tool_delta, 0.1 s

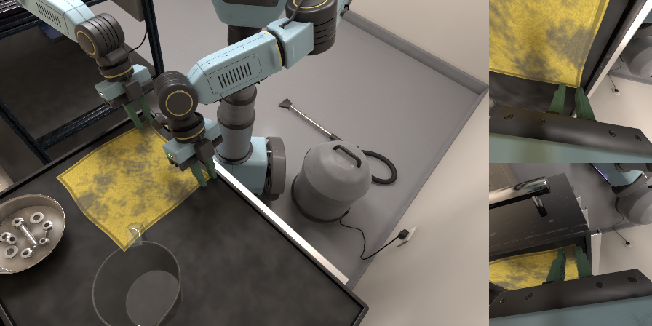R -198 578 482, 28 92 -26, 69 0 73, 20. L -32 578 331, 27 93 -26, 69 0 72, 20. Camera 735, 8 84 54, 100 -9 0

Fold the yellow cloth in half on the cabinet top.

R501500503500500500501 L501501504499501500500
